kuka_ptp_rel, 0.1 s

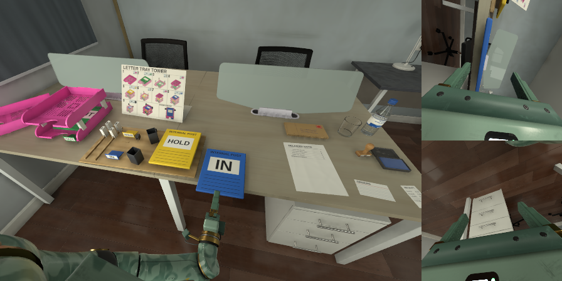R joints -45 -3 19 122 39 -59 -8, 169 -327 725, 41 0 -91, -2 100 -1, 110. L joints 13 14 -68 72 -61 -87 55, 435 114 781, 99 15 1, -1 0 100, 90. Torso joints 364. Base. Head 20 44. Camera 134 28 1404, 68 25 -69, 34 -94 0

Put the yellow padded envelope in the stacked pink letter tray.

L: PTP_REL {A1 -0.07, A2 3.21, A3 0.41, A4 6.22, A5 2.44, A6 0.41, A7 -3.70}
